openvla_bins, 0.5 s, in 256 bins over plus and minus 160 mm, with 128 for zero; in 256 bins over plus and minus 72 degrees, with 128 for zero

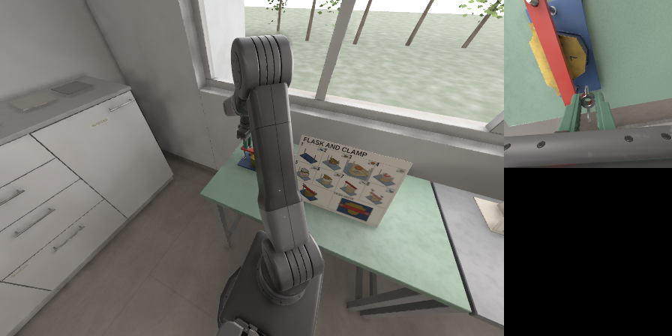R -23 -117 863, -3 63 78, -56 63 -53, 19. Base. Camera 1564, 0 -68 -73

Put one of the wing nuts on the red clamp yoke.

114 109 171 122 120 115 1 128 128 128
